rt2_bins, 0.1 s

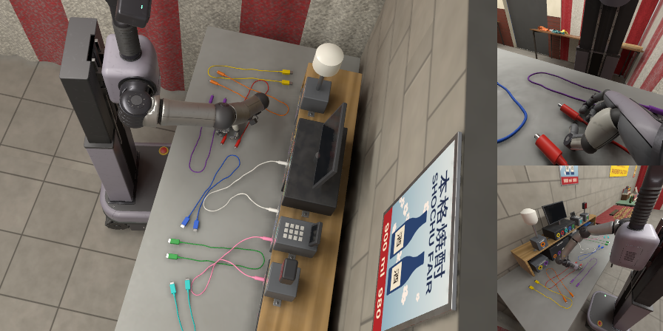R 363 -50 1, -16 -61 -78, -97 24 1, 13, tips 14 21 91, 14 58 92, 6 36 62, -8 34 56. Base. Camera 324 -1004 1816, 6 42 -91, 100 0 7

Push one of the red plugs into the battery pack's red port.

0 128 128 127 128 128 128 227 128 130 128 128 126 128 128 128 128 128 128 126 128 128 128
